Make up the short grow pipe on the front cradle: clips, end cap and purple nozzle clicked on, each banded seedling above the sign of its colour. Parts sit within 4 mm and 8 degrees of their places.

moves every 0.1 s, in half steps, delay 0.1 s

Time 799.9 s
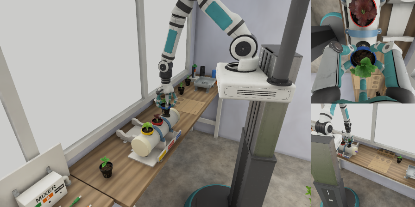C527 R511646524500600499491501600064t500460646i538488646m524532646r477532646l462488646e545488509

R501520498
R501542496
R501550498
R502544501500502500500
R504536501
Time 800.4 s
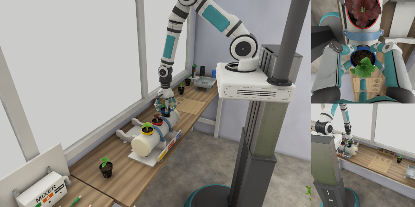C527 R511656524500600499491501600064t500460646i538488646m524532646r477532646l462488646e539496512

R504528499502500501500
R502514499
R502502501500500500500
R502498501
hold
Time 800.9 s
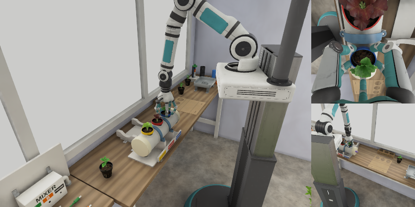C527 R511659523500600500491500600064t500460646i538488646m524532646r477532646l462488646e537499512

Rt500504499i495502499m496495498r503495498l506501499
Rt500501500i498501500m499498500r501498500l502500500
Rt500499500i501500500m500501500r500501500l499500500
Rr500501500
Rt500499500i501500500m501501500r500501500l499500500
Rt500499500r499501500
Rt500497500i503499500m502502500r498502500l497499500
Rt500493500i506498500m504505500r496506500l494498500
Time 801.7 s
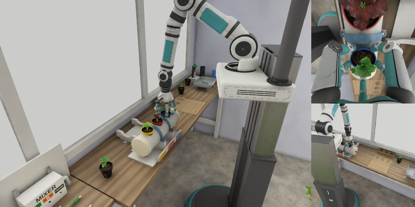C527 R511659523500600500491500600069t500457646i540487646m525534646r475535647l460487646e537499512

Ri506498500m504506500r496506500l493498500
Ri505498500l495498500
Rt500498500
hold
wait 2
R502478501t500499500i501499500m501501500r499501500l499500500
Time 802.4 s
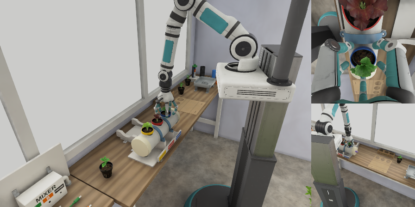C527 R511659523500600500491500600083t500451646i547485646m529540646r471540647l453485646e537499512

R502454501
R502432501
R504418501
R502408501
R502404501
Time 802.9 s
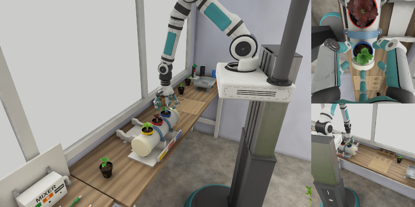C527 R511644524500600500491500600084t500450646i548484646m530541646r470541647l453485646e548485507

R502414501
R502428501
R502450501
R502468501
R502486501
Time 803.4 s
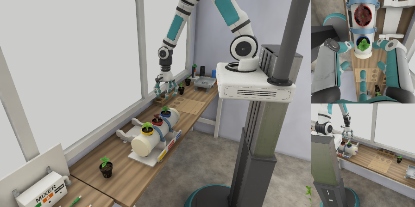C527 R511625523500600500491500600085t500450646i548484646m530541646r470541647l453485646e560475502

hold
hold
hold
hold
hold
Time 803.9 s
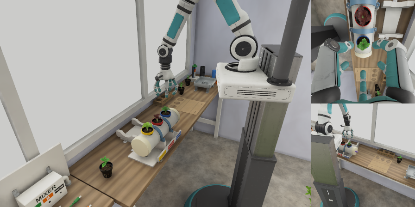C527 R511624523500600500491500600085t500450646i548484646m530541646r470541647l453485646e560475502

hold
hold
hold
hold
hold
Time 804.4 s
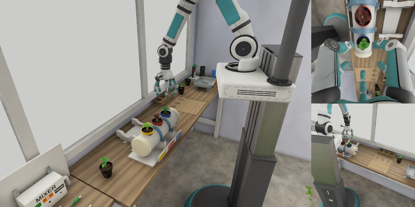C527 R511624523500600500491500600085t500450646i548484646m530541646r470541647l453485646e560475502

done
